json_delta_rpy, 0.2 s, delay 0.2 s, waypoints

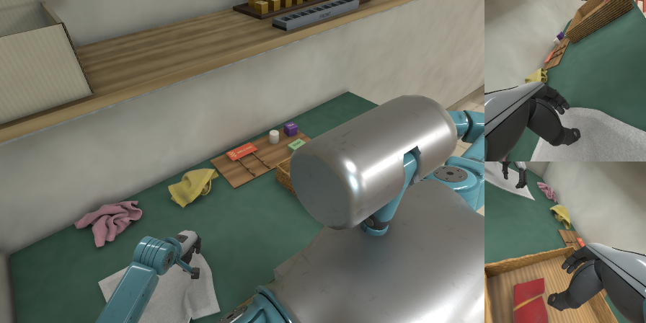R 399 -296 128, 0 -1 -100, 86 51 -1, 56, tips 15 11 125, 21 81 125, 4 82 125. L 433 206 42, 1 -1 -100, -71 71 -1, 43, tips 15 -18 124, 21 -76 125, 4 -76 125. Base. Camera -37 298 794, 64 -38 -66, -55 -83 -6

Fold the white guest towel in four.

{"right": {"position": {"x": -5.6, "y": 63.8, "z": 0.0}, "rotation": {"roll": 0.2, "pitch": -0.3, "yaw": 12.1}, "grip": 0.46, "thumb": {"thumb_x": 0.0, "thumb_y": 5.9, "thumb_z": 0.0}, "index": {"index_x": 0.0, "index_y": -6.3, "index_z": 0.0}, "middle": {"middle_x": 0.0, "middle_y": -6.1, "middle_z": 0.0}}, "left": {"position": {"x": 7.2, "y": 0.0, "z": 8.0}, "rotation": {"roll": 0.4, "pitch": 0.4, "yaw": -0.4}, "grip": 0.39, "thumb": {"thumb_x": 0.0, "thumb_y": -3.0, "thumb_z": 0.0}, "index": {"index_x": 0.0, "index_y": 3.0, "index_z": 0.0}, "middle": {"middle_x": 0.0, "middle_y": 1.8, "middle_z": 0.0}}, "base": {"forward": 0.1, "left": -0.4, "turn_left": 0.0}}
